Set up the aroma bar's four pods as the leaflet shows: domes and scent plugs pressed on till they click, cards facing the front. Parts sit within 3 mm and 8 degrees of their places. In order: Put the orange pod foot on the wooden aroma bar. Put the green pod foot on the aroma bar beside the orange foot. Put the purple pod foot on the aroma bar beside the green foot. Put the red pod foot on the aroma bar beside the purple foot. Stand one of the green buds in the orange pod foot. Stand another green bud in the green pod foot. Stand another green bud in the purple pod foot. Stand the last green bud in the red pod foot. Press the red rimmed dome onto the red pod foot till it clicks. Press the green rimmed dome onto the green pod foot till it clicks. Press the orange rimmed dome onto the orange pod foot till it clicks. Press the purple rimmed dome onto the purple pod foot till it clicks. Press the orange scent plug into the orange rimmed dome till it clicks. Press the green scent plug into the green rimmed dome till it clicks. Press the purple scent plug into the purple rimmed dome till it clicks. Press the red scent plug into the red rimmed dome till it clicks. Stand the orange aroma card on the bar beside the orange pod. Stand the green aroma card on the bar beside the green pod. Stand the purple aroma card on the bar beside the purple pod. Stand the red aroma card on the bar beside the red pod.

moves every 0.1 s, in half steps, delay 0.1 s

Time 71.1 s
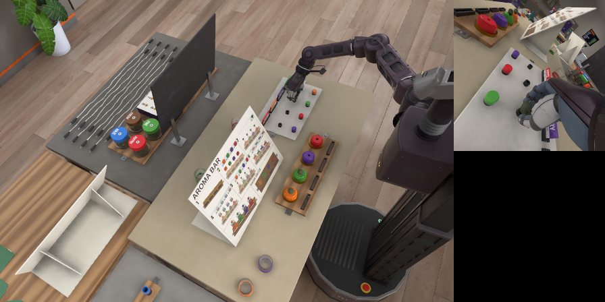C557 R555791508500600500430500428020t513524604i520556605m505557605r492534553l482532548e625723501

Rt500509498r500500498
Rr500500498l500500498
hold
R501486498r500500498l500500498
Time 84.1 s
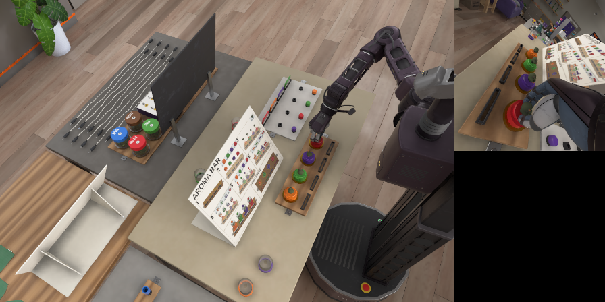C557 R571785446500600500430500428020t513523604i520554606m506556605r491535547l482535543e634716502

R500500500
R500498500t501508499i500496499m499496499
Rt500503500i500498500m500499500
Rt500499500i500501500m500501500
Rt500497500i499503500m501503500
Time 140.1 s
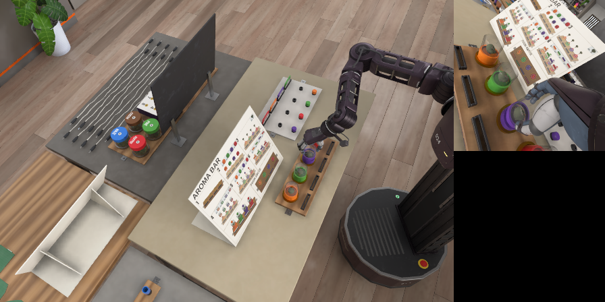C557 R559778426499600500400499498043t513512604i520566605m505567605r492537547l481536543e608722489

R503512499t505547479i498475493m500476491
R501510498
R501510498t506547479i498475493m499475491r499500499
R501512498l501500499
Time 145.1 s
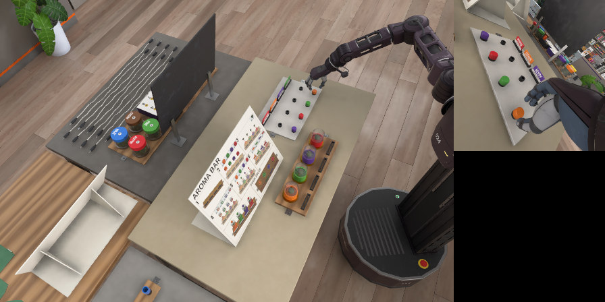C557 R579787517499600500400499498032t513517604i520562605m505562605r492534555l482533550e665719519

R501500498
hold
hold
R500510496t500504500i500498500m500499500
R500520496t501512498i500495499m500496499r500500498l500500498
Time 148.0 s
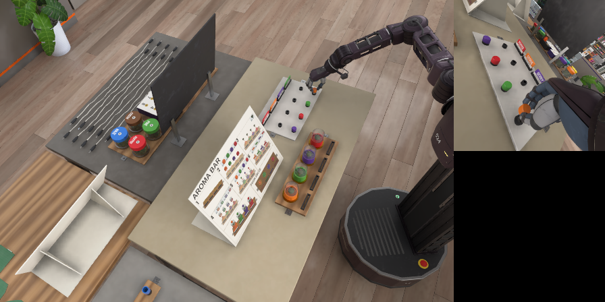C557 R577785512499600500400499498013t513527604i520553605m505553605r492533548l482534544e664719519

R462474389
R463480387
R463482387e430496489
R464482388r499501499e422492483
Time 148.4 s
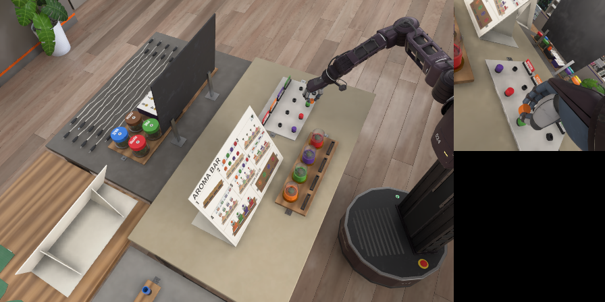C557 R570779489500600500400500498013t513527604i520553605m505553605r492534548l482535543e655719518

R464480388e419492475
R465480386e413494468
R465482386e411492460
R463482387
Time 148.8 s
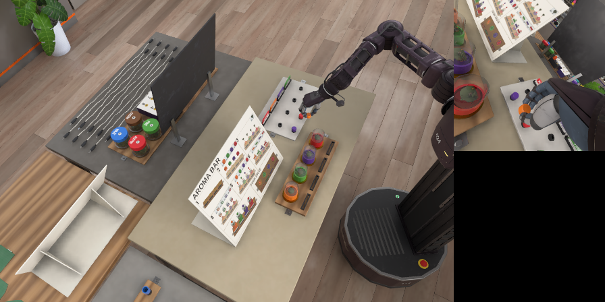C557 R563776466500600500400500498013t513527604i520553605m505553605r491535547l482535543e638718513

R463480387
R464480388
R466482389e418490430
R465482386e421486423
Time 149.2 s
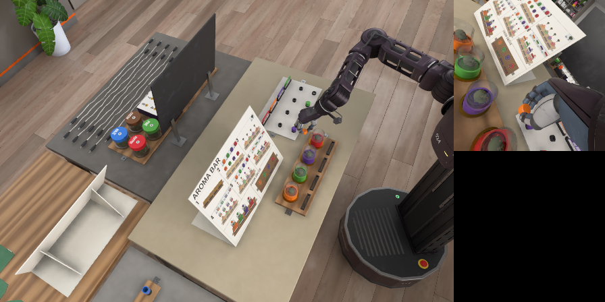C557 R556772443500600500400500498013t513527604i520553605m505553605r491535547l482535543e620716501

R465480386
R465480386
R464478388
R465482386e446490399
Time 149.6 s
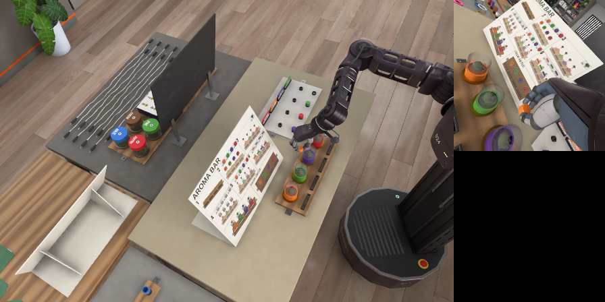C557 R548768420500600500400500498013t513527604i520553605m505553605r491535547l482535543e604714484

R465482386e454472392
R465484386e463472390
R465492391
R472508409
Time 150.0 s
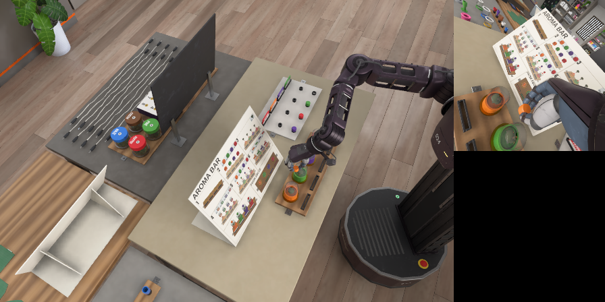C557 R541765397500600500400500498013t513527604i520553605m505553605r491535547l482535543e595710462

R484528444
R494530475
R499518493
hold
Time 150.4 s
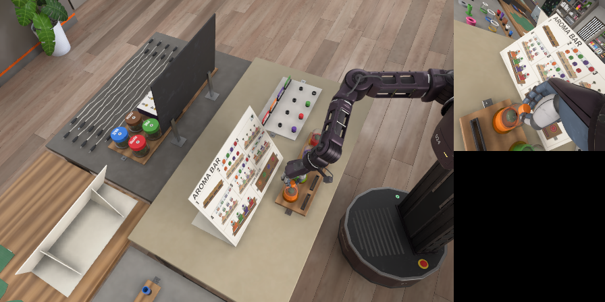C557 R538770387500600500400500498013t513527604i520553605m505553605r491535547l482535543e592714448

hold
hold
hold
R502502501501500503500
R504506502500500504500t504521492r500501500
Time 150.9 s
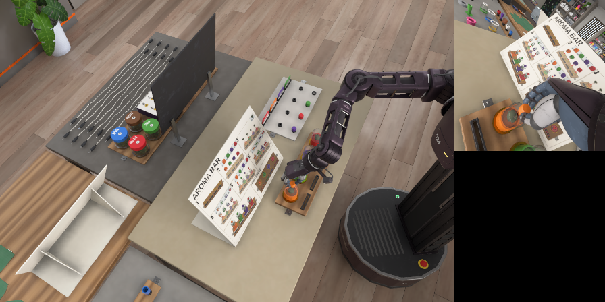C557 R538770387500600500400500498013t513527604i520553605m505553605r491535547l482535543e592714448

R504510502
R503510499
R501510498
R501512498
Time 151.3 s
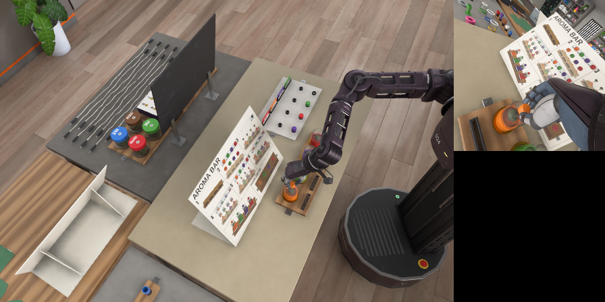C557 R538772387498600500400498498013t514527604i520554605m505553604r491536547l482535543e592715448

R503512499
R504510497
R504512497
R504518497
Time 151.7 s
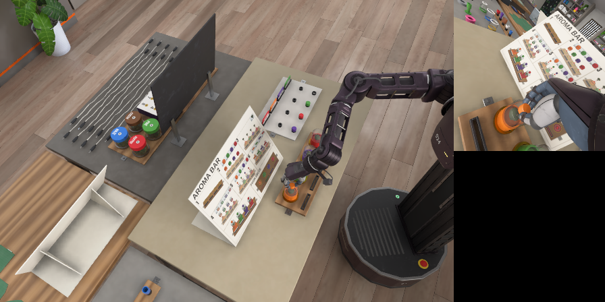C557 R538774387498600499400497498013t514528604i520554605m505553604r491536547l482535543e592717448

R503522499t502520492i498487496
R503526499
R501526498
R501522498t502521491i498488496
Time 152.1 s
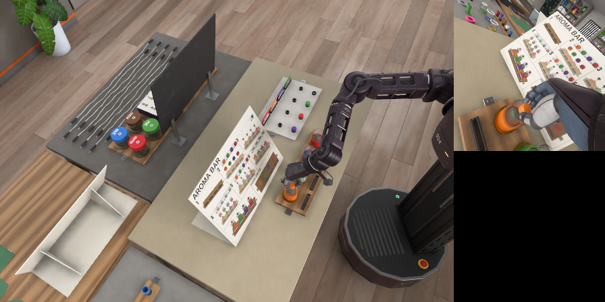C557 R538775387497600499400497498013t514528603i520553605m505553604r491536547l482535543e592717448

R501508498e499494497
R501498498
R501496498
hold
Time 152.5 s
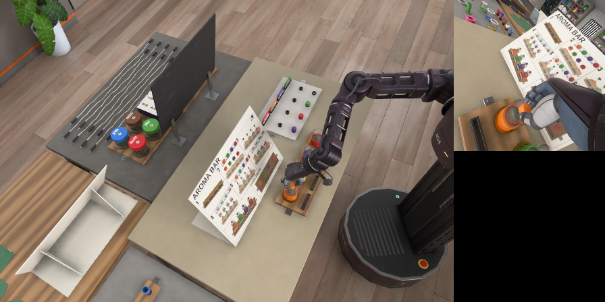C557 R538774387498600499400498498013t513528603i520554605m505553604r491536547l482535543e592716448

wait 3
R504498497
hold
hold
R503498499
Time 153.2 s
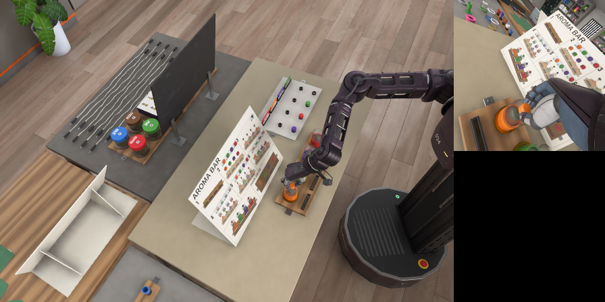C557 R538774387498600500400498498013t513528603i520554605m505553605r491536547l482535543e592716448

hold
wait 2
Rt501511497i499494499m500495498
Rt500499500i500499500m500499500
R503498499t500498500i500502500m500502500
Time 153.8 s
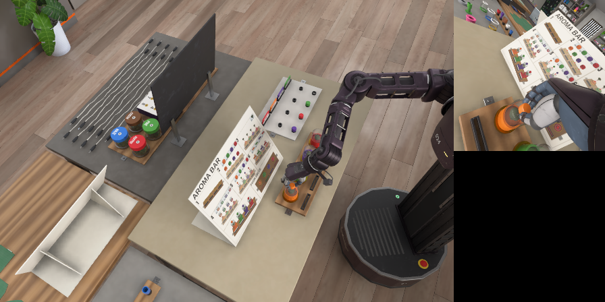C557 R538774387498600500400498498014t513527604i520554606m505553605r491536547l482535543e592716448

Rt500496500i500504500m500504500
Ri500505500m500505500
Ri500503500
Rt500497500r500498502l500500502
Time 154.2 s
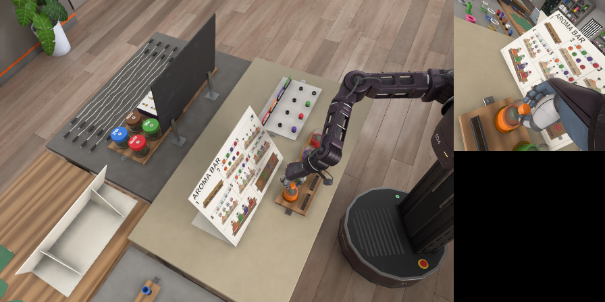C557 R538774387498600500400498498022t513523604i521558606m505557605r491536547l482535543e592716448

Rr500498505l500499503
R503486499t500497501r500499504
R504462502i499500500r500500503l501498504
R510452525t500496501i499503500m500503501r500500502l500500503
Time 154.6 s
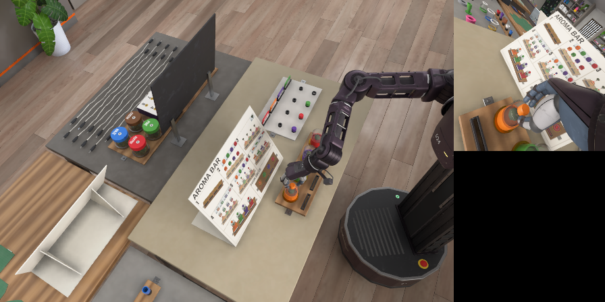C557 R538772387498600500400498498026t513520604i521559605m505559605r491534551l481534546e592716448

R519460562m500503500
R529480593i500502500r500500502l500500501e521478592
R532498606
R536512607501500498500r500500502
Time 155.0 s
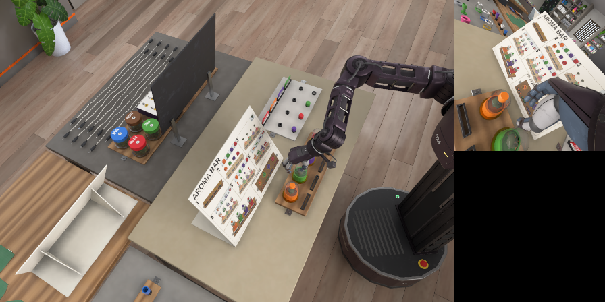C557 R542766401497600500400497498032t513517605i520562606m505561605r491534553l481534549e594711460

R534516607l501500501
R535516605
R533514604r500500501e557502591
R534514607l500499501e562500584
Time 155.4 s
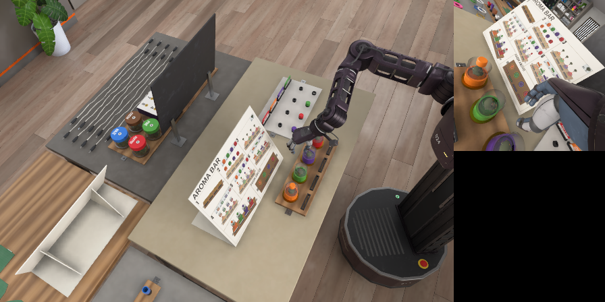C557 R548769424498600500400498498032t513517605i520561606m505561605r491534555l482533550e603712481

R535514605501500498500
R535516605
R534514607
R533514604
